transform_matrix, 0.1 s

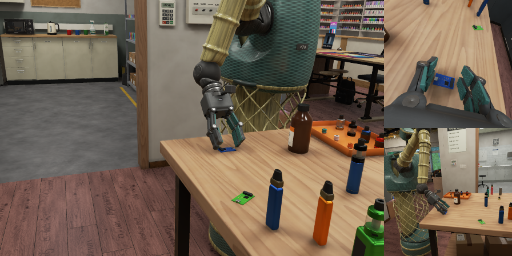R 642 -577 33, 72 -1 -70, -1 -100 0, 56. Camera 1450 -1013 356, -88 36 -30, 37 93 3
matrix: 0.695 -0.010 0.719 0.642 -0.007 -1.000 -0.007 -0.577 0.719 0.000 -0.695 0.033; gripper: 0.056

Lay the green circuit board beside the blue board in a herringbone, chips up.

matrix: 0.695 -0.005 0.719 0.652 -0.004 -1.000 -0.004 -0.580 0.719 0.000 -0.695 0.052; gripper: 0.058
